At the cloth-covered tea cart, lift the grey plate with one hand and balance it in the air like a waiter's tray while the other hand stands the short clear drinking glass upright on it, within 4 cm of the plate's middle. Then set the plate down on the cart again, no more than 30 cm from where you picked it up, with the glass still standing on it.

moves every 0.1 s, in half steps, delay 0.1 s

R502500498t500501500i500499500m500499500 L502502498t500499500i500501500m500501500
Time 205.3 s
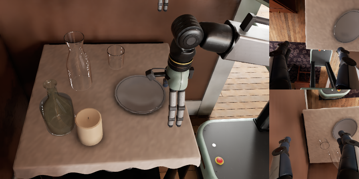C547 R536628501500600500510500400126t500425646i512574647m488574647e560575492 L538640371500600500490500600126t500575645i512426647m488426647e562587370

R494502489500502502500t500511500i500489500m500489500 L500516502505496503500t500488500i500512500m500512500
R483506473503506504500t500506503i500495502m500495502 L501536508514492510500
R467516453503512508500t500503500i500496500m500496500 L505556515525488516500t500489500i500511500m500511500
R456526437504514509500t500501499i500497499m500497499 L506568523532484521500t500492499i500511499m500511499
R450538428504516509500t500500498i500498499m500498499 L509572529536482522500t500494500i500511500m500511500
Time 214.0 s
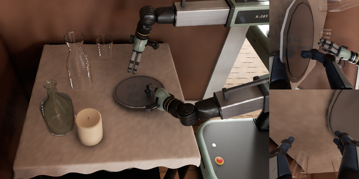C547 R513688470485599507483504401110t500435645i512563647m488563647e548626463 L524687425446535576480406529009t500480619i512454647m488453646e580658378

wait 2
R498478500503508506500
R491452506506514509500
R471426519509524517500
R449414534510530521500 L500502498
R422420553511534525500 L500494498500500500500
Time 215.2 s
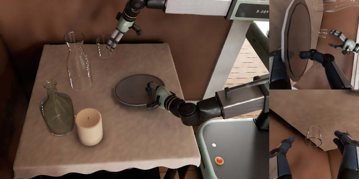C547 R488669487467591525448505414110t500435645i512563647m488563647e534613468 L524680424444528578484404523010t500477616i512450647m488450647e582655376

R424522552507528527500 L513446479526500518500i500507499m500509499
R448530536506522521500 L513454479526500518500i500509499m500511499
R471526519 L511460482523500516500i500513500m500515500
R487516508501506508500 L509466484517500513500i500516500m500516500
L506476489512500508500
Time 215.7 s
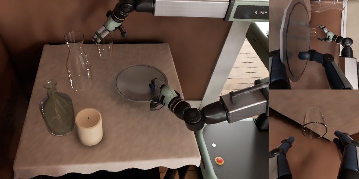C547 R477673495460585534436501423110t500435645i512563647m488563647e527620471 L526670421442510581494401508010t500475614i512448646m488449646e585656372

hold
hold
hold
hold
hold
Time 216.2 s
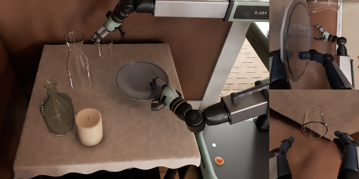C547 R477673495459585534436500423110t500435645i512563647m488563647e528620471 L527669421442507581495400506010t500476614i512450646m488450646e585656372

R499524496t500512500i500489500m500488500
R499546496
R499560496t500511500i500489500m500488500
R499558496t500506500i500489500m500488500
R500544498t500504500i500489500m500488500
R502532498t500504500i500489500m500488500
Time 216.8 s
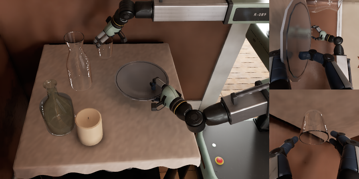C547 R477681495459585534436500423083t500448646i512549647m488547647e527628471 L527669421442507581495400506010t500476614i512450646m488450646e585656372

R502518498t500506500i500489500m500488500
Rt500508500i500489500m500501500
Rt500498500i500500499m500499500
R502504500t500503500i500498499m500496499
Rt500508500i500493499m500490499
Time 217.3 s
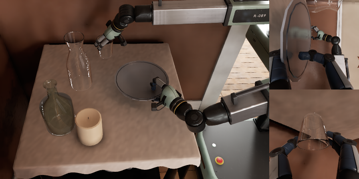C547 R477684495459585534436500423073t500451646i512541647m488542647e527629471 L527669421442507581495400506010t500476614i512450646m488450646e585656372

Rt500513500i500490499m500488499
hold
Rt500514499i500488499m500486499
R500492498
R502476498
R505450493
R511422482
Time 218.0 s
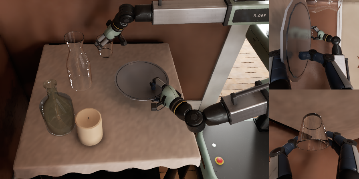C547 R477681495459585534436500423070t500452646i512539647m488539647e528627471 L527669421442507581495400506009t500476614i512450646m488450646e585656372

R524406461
R538404440
R553414419
R562426405
R567442397
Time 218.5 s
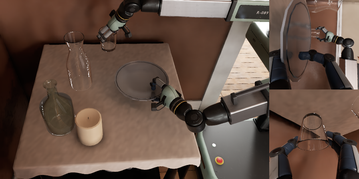C547 R484664484459585533436500423070t500452646i512539647m488539647e535613461 L527669421442507581495400506010t500476614i512450646m488450646e585656372

R570452392
R571462388
R575468387
R575474385
R575478385
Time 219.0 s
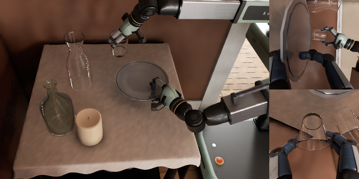C547 R498656462459585534436500423070t500452646i512539647m488539647e548607443 L527669421442507581495400506010t500476614i512450646m488450646e585656372

R575484385
R577488385
R575492387
R574496389
R564502401
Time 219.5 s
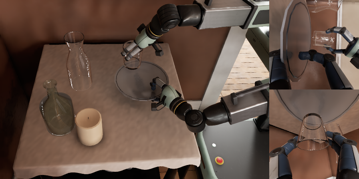C547 R513654440459585534436500423070t500452646i512539647m488539647e561605425 L527669421442507581495400506009t500476614i512450646m488450646e585656372

R551510420
R535516445
R521520470
R510520486
R505520495
